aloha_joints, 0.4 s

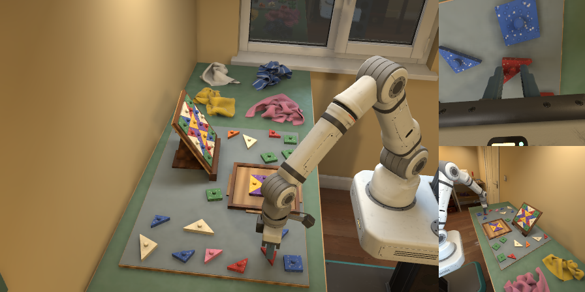R joints -40 30 104 0 47 45, 464 337 39, 0 -1 -100, 8 100 -1, 26. Torso joints 451. Base. Camera 522 1093 925, 10 -81 -58, -99 -13 2
[-0.697, 0.521, 1.808, -0.007, 0.816, 0.787, 0.23, 0.451, 0.000, 0.000, 0.000]

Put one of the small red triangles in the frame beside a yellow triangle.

[-0.697, 0.524, 1.811, -0.007, 0.810, 0.787, 0.07, 0.451, 0.000, 0.000, 0.000]
